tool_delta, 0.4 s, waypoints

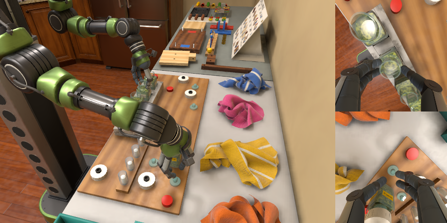R 9 572 435, 0 100 0, -86 0 -51, 18, tips 0 -18 145, 12 17 146, -12 17 146. L -123 532 864, -1 100 1, 65 2 -76, 40, tips 0 29 145, 12 -28 146, -12 -29 147. Base. Camera 650, -2 63 78, 100 3 0

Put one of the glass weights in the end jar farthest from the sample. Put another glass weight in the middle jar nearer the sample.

R500500500500500500501t500501500i500500500m500500500 L513503444500500500493t500495500i500505500m500506500 B500500500
